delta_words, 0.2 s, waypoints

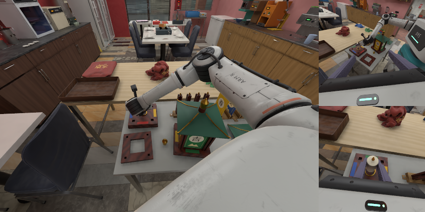R -111 492 506, -6 67 74, 100 0 7, 36. L -383 170 86, 73 44 52, 66 -29 -69, 128. Base. Head -32 45. Camera 605, 0 71 71, 100 0 0

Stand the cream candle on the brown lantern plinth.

R down 13 near 1 tipaway 1 close 10 L right 0 B500500500 E501500
